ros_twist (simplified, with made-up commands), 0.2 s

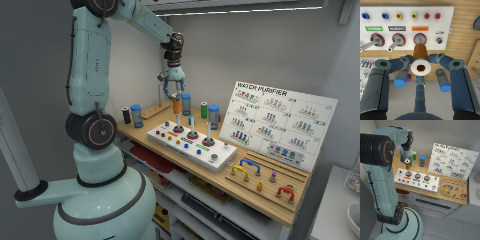R 300 -304 228, 1 -1 -100, 98 19 0, 33, tips 0 -23 146, 23 13 146, -20 12 146. Base. Camera -599 -226 591, 87 -9 -48, -13 -99 -5

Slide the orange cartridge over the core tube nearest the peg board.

twist: {linear: {x: 0.000, y: 0.000, z: -0.041}, angular: {x: 0.00, y: 0.00, z: 0.00}}
gripper: {position: 0.018}
thumb: {thumb_x: 0.000, thumb_y: 0.000, thumb_z: 0.000}
index: {index_x: 0.000, index_y: 0.000, index_z: 0.000}
middle: {middle_x: 0.000, middle_y: 0.000, middle_z: 0.000}
cmd_vel: {linear: {x: 0.000, y: 0.000}, angular: {z: 0.00}}
